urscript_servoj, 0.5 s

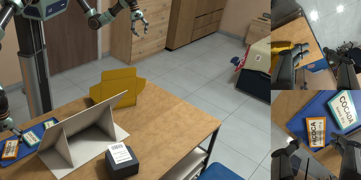R joints -5 63 49 71 -65 -69, 300 -738 59, 3 -4 -100, 86 50 0, 75, tips 0 -47 146, 12 46 147, -12 45 147. L joints 35 -1 101 5 -112 -137, 615 205 316, 40 -10 -91, 72 64 24, 37, tips 0 28 146, 12 -26 146, -12 -26 147. Torso joints 861. Base. Camera 1063 -1376 955, -23 80 -56, 94 32 7
servoj([-0.0942, 1.0919, 0.8494, 1.2466, -1.1400, -1.2058]) # right
rq_move(102) # right
set_thumb([0.000, -0.047, 0.146]) # right
set_index([0.012, 0.046, 0.147]) # right
set_middle([-0.012, 0.045, 0.147]) # right
servoj([0.6080, -0.0237, 1.7613, 0.0874, -1.9527, -2.3989]) # left
rq_move(181) # left
set_thumb([0.000, 0.028, 0.146]) # left
set_index([0.012, -0.026, 0.146]) # left
set_middle([-0.012, -0.026, 0.147]) # left
set_torso([0.861])
set_base([0.000, 0.000, 0.0000])

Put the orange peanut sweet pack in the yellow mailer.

servoj([0.0547, 0.9861, 0.6819, 1.1213, -1.1149, -1.3040]) # right
rq_move(128) # right
set_thumb([0.000, -0.041, 0.146]) # right
set_index([0.012, 0.038, 0.147]) # right
set_middle([-0.012, 0.037, 0.147]) # right
servoj([0.6079, -0.0243, 1.7620, 0.0864, -1.9538, -2.3993]) # left
set_thumb([0.000, 0.027, 0.146]) # left
set_middle([-0.012, -0.027, 0.147]) # left
set_base([0.000, 0.000, 0.0003])
